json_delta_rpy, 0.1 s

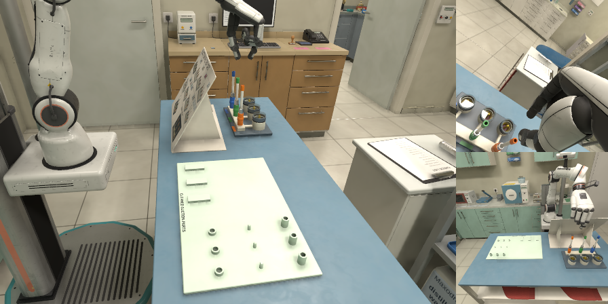R 675 108 296, 1 -1 -100, 100 1 1, 11, tips 21 44 177, 22 90 179, 9 62 105, -14 57 94, -30 55 84. Base. Camera 440 -939 541, 15 84 -52, 99 -16 4

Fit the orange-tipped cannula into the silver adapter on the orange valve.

{"arm": {"position": {"x": 0.1, "y": 0.5, "z": 1.1}}}
